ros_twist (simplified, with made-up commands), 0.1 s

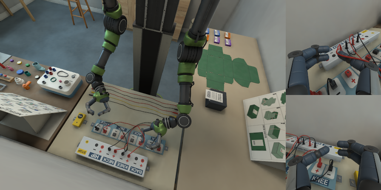R 462 -155 147, 98 19 2, 17 -95 27, 17, tips 0 -18 130, 12 17 131, -12 17 131. L 525 132 121, 87 -46 -17, -49 -82 -31, 18, tips 0 18 130, 12 -17 131, -12 -17 131. Base. Camera 664 124 810, -52 -10 -85, -28 96 6

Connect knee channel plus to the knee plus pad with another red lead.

right_twist: {linear: {x: -0.031, y: -0.085, z: -0.030}, angular: {x: -0.49, y: 0.26, z: 0.31}}
right_gripper: {position: 0.017}
right_thumb: {thumb_x: 0.000, thumb_y: 0.000, thumb_z: 0.000}
right_index: {index_x: 0.000, index_y: 0.000, index_z: 0.000}
right_middle: {middle_x: 0.000, middle_y: 0.000, middle_z: 0.000}
left_twist: {linear: {x: -0.090, y: 0.071, z: -0.001}, angular: {x: 0.47, y: 0.12, z: -0.29}}
left_gripper: {position: 0.017}
left_thumb: {thumb_x: 0.000, thumb_y: 0.000, thumb_z: 0.000}
left_index: {index_x: 0.000, index_y: 0.000, index_z: 0.000}
left_middle: {middle_x: 0.000, middle_y: 0.000, middle_z: 0.000}
cmd_vel: {linear: {x: 0.000, y: 0.000}, angular: {z: 0.00}}
